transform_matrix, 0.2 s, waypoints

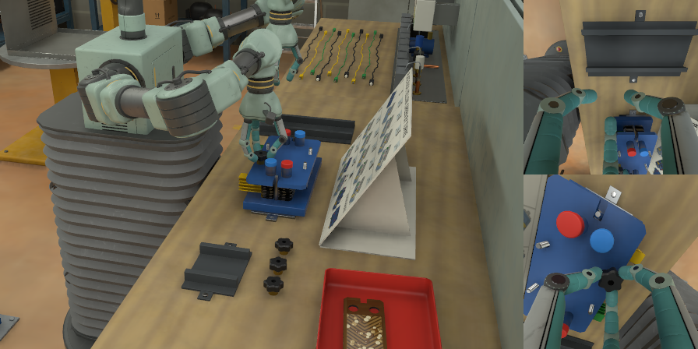R 401 -177 104, 3 -4 -100, -100 5 -3, 27, tips 0 -21 146, 19 10 146, -18 12 145. L 370 163 175, 0 0 -100, 86 51 0, 43, tips 0 29 147, 26 -15 146, -25 -15 146. Base. Camera 688 -1395 692, -20 87 -46, 97 23 1
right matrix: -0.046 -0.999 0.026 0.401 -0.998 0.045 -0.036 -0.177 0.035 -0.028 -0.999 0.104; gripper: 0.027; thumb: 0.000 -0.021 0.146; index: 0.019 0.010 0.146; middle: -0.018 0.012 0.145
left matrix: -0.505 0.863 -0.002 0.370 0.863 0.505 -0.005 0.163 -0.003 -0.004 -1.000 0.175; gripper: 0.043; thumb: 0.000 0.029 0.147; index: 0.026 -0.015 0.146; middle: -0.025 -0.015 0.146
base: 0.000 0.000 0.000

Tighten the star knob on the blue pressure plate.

right matrix: -0.639 -0.769 0.032 0.401 -0.770 0.638 -0.035 -0.176 0.006 -0.047 -0.999 0.105; gripper: 0.012; thumb: 0.000 0.009 0.128; index: -0.020 -0.009 0.114; middle: 0.016 -0.012 0.117
left matrix: -0.505 0.863 -0.002 0.369 0.863 0.505 -0.005 0.164 -0.003 -0.004 -1.000 0.175; gripper: 0.044; thumb: 0.000 0.030 0.147; middle: -0.026 -0.015 0.146
